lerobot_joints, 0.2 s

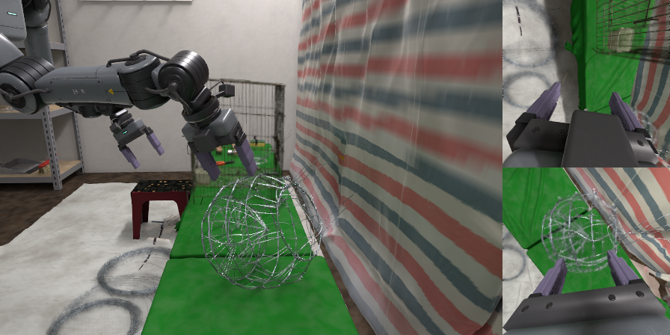R joints 36 -8 30 69 -2 -84 91, 673 -295 296, 38 27 -89, 87 -43 24, 76. L joints -14 25 -34 116 19 -66 102, 386 170 202, 50 0 -87, 85 -20 49, 94. Torso joints 255. Base. Camera 686 -978 503, 3 96 -28, 100 -4 0
{"right_j1.pos": 36.0, "right_j2.pos": -8.2, "right_j3.pos": 30.0, "right_j4.pos": 69.0, "right_j5.pos": -1.9, "right_j6.pos": -83.7, "right_j7.pos": 90.9, "right_grip.pos": 81, "left_j1.pos": -14.0, "left_j2.pos": 25.5, "left_j3.pos": -34.1, "left_j4.pos": 116.5, "left_j5.pos": 18.8, "left_j6.pos": -66.5, "left_j7.pos": 102.4, "left_grip.pos": 100, "t1.pos": 255.1, "forward.pos": 0.0, "left.pos": 0.0, "turn_left.pos": 0.0}

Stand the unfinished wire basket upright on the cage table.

{"right_j1.pos": 36.1, "right_j2.pos": -8.2, "right_j3.pos": 29.8, "right_j4.pos": 69.9, "right_j5.pos": -2.0, "right_j6.pos": -84.6, "right_j7.pos": 91.3, "right_grip.pos": 81, "left_j1.pos": -13.8, "left_j2.pos": 25.9, "left_j3.pos": -34.3, "left_j4.pos": 117.6, "left_j5.pos": 19.2, "left_j6.pos": -67.5, "left_j7.pos": 102.3, "left_grip.pos": 100, "t1.pos": 240.3, "forward.pos": 0.0, "left.pos": 0.0, "turn_left.pos": 0.0}
